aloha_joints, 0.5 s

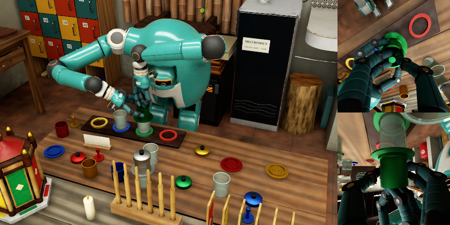R joints 72 65 -47 124 115 -51 -137, 369 -10 887, -22 82 -54, -97 -26 0, 52, tips 0 -35 146, 12 34 147, -12 33 147. L joints 136 46 -88 118 -71 76 154, 370 -3 923, 1 -1 -100, 56 83 0, 4, tips 0 11 145, 12 -11 146, -12 -10 146. Torso joints 383. Base. Camera 1580 525 1723, -80 -27 -54, -31 95 -2
[2.369, 0.797, -1.538, 2.052, -1.244, 1.328, 2.685, 0.03, 0.000, 0.011, 0.145, 0.012, -0.011, 0.146, -0.012, -0.010, 0.146, 1.259, 1.141, -0.821, 2.156, 1.999, -0.890, -2.399, 0.41, 0.000, -0.035, 0.146, 0.012, 0.034, 0.147, -0.012, 0.033, 0.147, 0.383, 0.000, 0.000, 0.000]

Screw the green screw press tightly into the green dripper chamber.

[2.376, 0.801, -1.531, 2.052, -1.232, 1.336, 2.682, 0.08, 0.000, 0.015, 0.145, 0.012, -0.014, 0.146, -0.012, -0.014, 0.146, 1.257, 1.139, -0.823, 2.155, 1.996, -0.889, -2.400, 0.26, 0.000, -0.002, 0.134, 0.012, 0.009, 0.140, -0.012, 0.007, 0.139, 0.383, 0.000, 0.000, 0.000]
